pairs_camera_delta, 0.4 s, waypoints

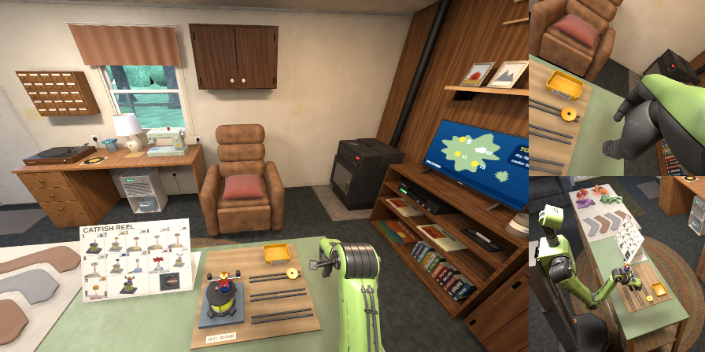R 186 283 573, 0 84 54, 11 -53 84, 20, tips 15 22 125, 16 71 126, 6 44 74, -10 40 66. Base. Head 2 29. Camera 797, 0 -87 -49

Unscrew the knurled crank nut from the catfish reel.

position x=+0 y=+0 z=+0 rotation rx=-0.1 ry=+0.1 rz=+0.0 grip=+1 thumb thumb_x=+0 thumb_y=+0 thumb_z=+0 index index_x=+0 index_y=+0 index_z=+0 middle middle_x=+0 middle_y=+0 middle_z=+0 ring ring_x=+0 ring_y=+0 ring_z=-1 | base forward=+0 left=+0 turn_left=+14.1
